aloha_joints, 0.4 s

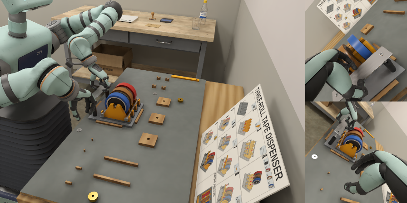R joints 80 88 -45 105 145 -84 -10, 511 -252 174, 0 0 -100, 32 95 0, 31, tips 12 18 104, 20 61 105, 5 61 105. L joints 125 46 -90 127 97 -94 141, 448 -3 110, -2 -7 -100, -100 3 2, 16, tips 13 -18 92, 15 -56 92, 5 -38 52. Torso joints 133. Base. Camera 853 -789 621, -18 82 -54, 97 25 5
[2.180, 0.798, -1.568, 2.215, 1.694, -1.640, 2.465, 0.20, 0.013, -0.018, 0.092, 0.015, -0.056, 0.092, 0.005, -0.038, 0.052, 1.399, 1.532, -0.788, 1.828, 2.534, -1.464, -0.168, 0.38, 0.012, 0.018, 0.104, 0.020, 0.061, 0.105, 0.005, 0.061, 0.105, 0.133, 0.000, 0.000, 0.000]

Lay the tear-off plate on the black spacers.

[2.169, 0.780, -1.589, 2.209, 1.687, -1.647, 2.478, 0.01, 0.013, -0.023, 0.088, 0.016, -0.046, 0.088, 0.005, -0.038, 0.052, 1.399, 1.533, -0.787, 1.828, 2.534, -1.463, -0.168, 0.38, 0.012, 0.017, 0.104, 0.020, 0.062, 0.105, 0.005, 0.061, 0.105, 0.133, 0.000, 0.000, 0.000]
